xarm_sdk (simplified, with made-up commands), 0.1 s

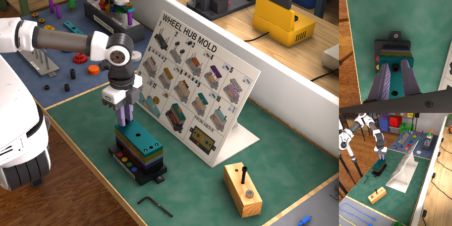R 580 136 995, 0 -1 -100, 96 26 0, 20. Base. Camera 55 -748 1861, 47 61 -64, 79 -61 0
arm.set_servo_cartesian([579.9, 136.3, 994.7, -180.0, 0.4, 105.2])
arm.set_gripper_position(152)
base.move(0.0, 0.0, 0.0)

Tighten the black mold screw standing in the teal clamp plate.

arm.set_servo_cartesian([580.0, 136.3, 994.6, -180.3, 0.0, 81.2])
arm.set_gripper_position(0)
base.move(0.0, -0.3, 0.0)
